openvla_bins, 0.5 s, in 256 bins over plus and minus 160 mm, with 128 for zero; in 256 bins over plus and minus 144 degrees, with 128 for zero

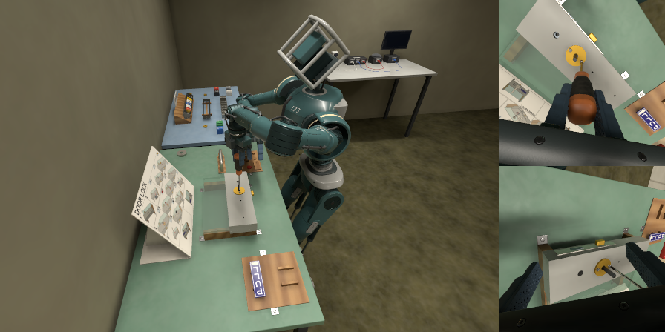R 26 -40 1261, 8 99 7, 41 4 -91, 110. L -44 -22 1079, 1 81 59, 66 44 -61, 28. Base. Camera 887, -1 -81 -59

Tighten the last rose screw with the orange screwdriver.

128 128 128 128 128 128 255 127 128 127 128 127 127 0 128 128 128
